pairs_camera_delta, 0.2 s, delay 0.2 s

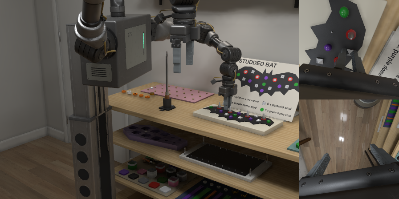R 101 -104 1113, 2 96 29, 38 -28 88, 110. L 417 41 2008, 2 96 29, 70 -22 67, 17. Base. Camera 679, -2 -96 -29

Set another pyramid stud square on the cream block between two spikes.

R: position x=+1 y=+0 z=+0 | L: position x=+0 y=+2 z=+1 rotation rx=-0.2 ry=-0.1 rz=+0.4 grip=+11 | base forward=+0 left=+0 turn_left=+0.0
